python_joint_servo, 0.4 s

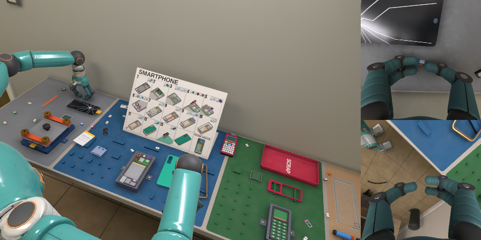R joints 127 106 -95 114 105 -86 55, 433 -397 109, 1 0 -100, 93 -37 1, 14, tips 0 -16 130, 12 15 131, -12 15 130. L joints 105 78 -89 64 104 -79 -58, 592 465 -1, -2 1 -100, -40 92 2, 12, tips 0 15 129, 12 -14 130, -12 -15 130. Torso joints 377. Base. Camera 58 -652 881, 59 48 -65, 69 -72 9
right.servo_j([2.225, 1.858, -1.664, 1.990, 1.839, -1.510, 0.955])
right.gripper.move(0.014)
right.move_thumb(0.000, -0.016, 0.130)
right.move_index(0.012, 0.015, 0.131)
right.move_middle(-0.012, 0.015, 0.130)
left.servo_j([1.841, 1.361, -1.549, 1.117, 1.812, -1.382, -1.013])
left.gripper.move(0.012)
left.move_thumb(0.000, 0.015, 0.129)
left.move_index(0.012, -0.014, 0.130)
left.move_middle(-0.012, -0.015, 0.130)
torso.move(0.377)
base.move(0.000, 0.000, 0.000)

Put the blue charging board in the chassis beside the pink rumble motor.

right.servo_j([2.226, 1.859, -1.663, 1.991, 1.840, -1.511, 0.956])
right.move_index(0.012, 0.016, 0.131)
left.servo_j([1.842, 1.363, -1.548, 1.119, 1.812, -1.385, -1.014])
left.gripper.move(0.003)
left.move_thumb(0.000, 0.011, 0.130)
left.move_index(0.012, -0.009, 0.130)
left.move_middle(-0.012, -0.010, 0.131)
